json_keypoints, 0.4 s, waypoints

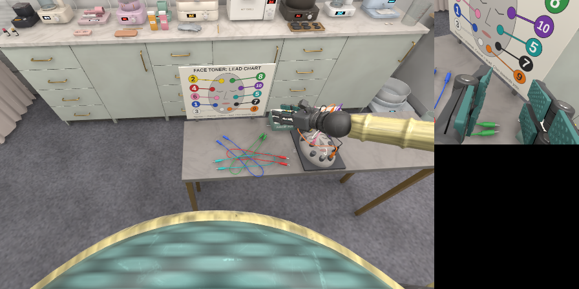R 732 -264 207, 69 56 -47, 63 -78 0, 44. Base. Camera 124 -2 808, 60 0 -80, 0 -100 0
{"arm": {"points": [649.7, -331.2, 262.9, 711.7, -239.1, 207.3, 752.1, -288.7, 207.0]}, "base": [0.0, 0.0, 0.000]}

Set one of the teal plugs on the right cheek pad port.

{"arm": {"points": [641.2, -286.6, 216.5, 662.5, -170.6, 177.5, 719.9, -198.9, 177.2]}}
